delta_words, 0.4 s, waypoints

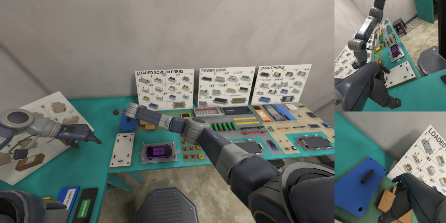R -186 607 470, 0 100 2, -8 -2 100, 71, tips 14 -12 122, 15 106 124, 6 44 74, -10 41 66, -21 39 59. L -365 496 223, 1 100 0, -97 1 -26, 54, tips 15 0 124, 15 -94 125, 6 -44 74, -10 -40 66, -21 -40 59. Base. Camera 666, 0 76 65, 100 0 0

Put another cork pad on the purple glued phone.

R down 26 away 1 close 15t501511502i500493501m500499500r500500499l500500500 L right 0 open 1i500500500m500500499r500500499l500500500 B500500500
